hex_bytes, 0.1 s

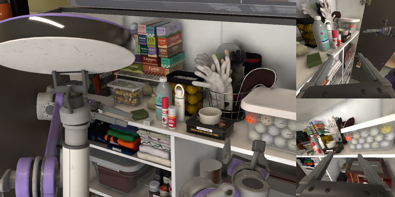R 230 488 874, 18 7 98, 92 34 -20, 80. L -91 492 1103, 95 29 -15, -11 -14 -98, 80. Camera 1779, -2 36 93, 100 4 0

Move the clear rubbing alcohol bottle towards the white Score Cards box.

8727D67F58008008000008738197DC80A80181B000
